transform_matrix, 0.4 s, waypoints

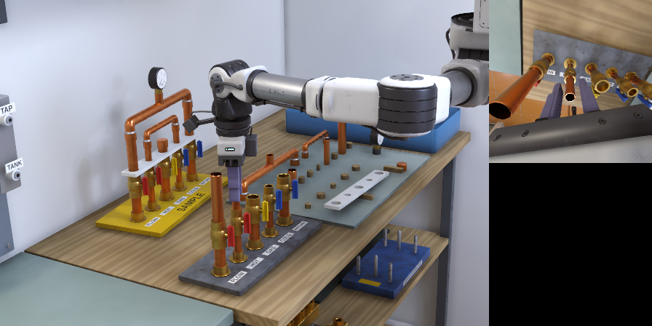R 624 303 161, 0 0 -100, 43 -90 0, 28. Base. Camera -157 1541 756, 49 -80 -34, -86 -51 -4
matrix: 0.904 0.427 0.001 0.624 0.427 -0.904 0.000 0.303 0.001 0.000 -1.000 0.161; gripper: 0.028
base: 0.000 0.000 0.000

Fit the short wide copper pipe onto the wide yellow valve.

matrix: 0.904 0.427 0.000 0.628 0.427 -0.904 -0.002 0.281 -0.001 0.001 -1.000 0.218
